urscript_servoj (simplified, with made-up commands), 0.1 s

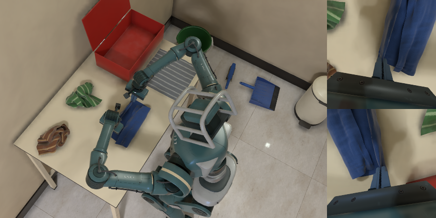R joints 110 39 -109 109 -84 70 -23, 456 -124 57, 15 10 -98, 99 2 15, 3. L joints 107 33 -106 106 -85 71 -18, 460 83 58, 16 -11 -98, -99 0 -16, 2. Torso joints 263. Base. Camera -59 686 1758, 18 -44 -88, -86 -50 7
right: servoj([1.9123, 0.6744, -1.9087, 1.9080, -1.4606, 1.2294, -0.4043])
right: rq_move(249)
left: servoj([1.8662, 0.5677, -1.8503, 1.8578, -1.4802, 1.2371, -0.3147])
left: rq_move(250)
set_torso([0.263])
set_base([0.000, 0.000, 0.0000])

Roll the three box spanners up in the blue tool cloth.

right: servoj([1.9305, 0.7031, -1.9096, 1.9895, -1.4906, 1.2262, -0.3460])
right: rq_move(242)
left: servoj([1.8845, 0.5908, -1.8545, 1.9461, -1.5220, 1.2276, -0.2421])
left: rq_move(243)
